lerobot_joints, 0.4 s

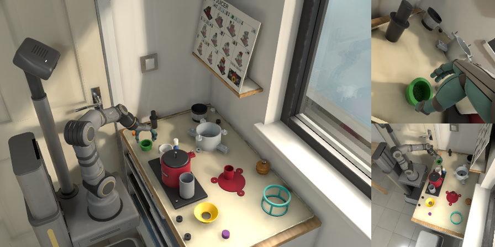R joints -24 -12 26 130 -37 47 82, 334 207 59, 0 0 -100, 98 -18 0, 58, tips 13 4 105, 18 75 106, 3 74 105. Torso joints 394. Base. Camera -72 -1032 1177, 35 70 -62, 89 -45 0
{"j1.pos": -23.8, "j2.pos": -12.4, "j3.pos": 25.6, "j4.pos": 130.1, "j5.pos": -36.8, "j6.pos": 47.4, "j7.pos": 82.3, "grip.pos": 72, "thumb_x.pos": 13.0, "thumb_y.pos": 4.2, "thumb_z.pos": 104.6, "index_x.pos": 17.8, "index_y.pos": 74.7, "index_z.pos": 105.8, "middle_x.pos": 3.1, "middle_y.pos": 74.3, "middle_z.pos": 105.1, "t1.pos": 394.2, "forward.pos": 0.0, "left.pos": 0.0, "turn_left.pos": 0.0}

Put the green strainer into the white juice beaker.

{"j1.pos": -23.5, "j2.pos": -11.5, "j3.pos": 26.0, "j4.pos": 130.6, "j5.pos": -37.9, "j6.pos": 46.5, "j7.pos": 83.8, "grip.pos": 93, "thumb_x.pos": 13.0, "thumb_y.pos": -4.8, "thumb_z.pos": 104.6, "index_x.pos": 17.8, "index_y.pos": 82.7, "index_z.pos": 104.8, "middle_x.pos": 3.1, "middle_y.pos": 83.3, "middle_z.pos": 105.1, "t1.pos": 394.1, "forward.pos": -0.1, "left.pos": 0.0, "turn_left.pos": 0.0}
